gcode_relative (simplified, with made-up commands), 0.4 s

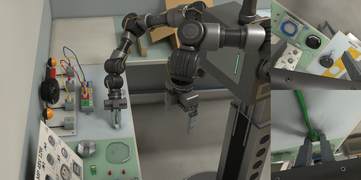R 479 -292 19, 27 66 -71, -93 38 0, 17. L 540 275 538, 0 0 -100, 0 100 0, 110. Base. Camera 1126 1038 1397, -38 -68 -62, -87 48 1

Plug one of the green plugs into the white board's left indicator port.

T1 G91 G1 X7.0 Y-2.9 Z48.4 A-3.7 B1.2 C2.9 S0.0
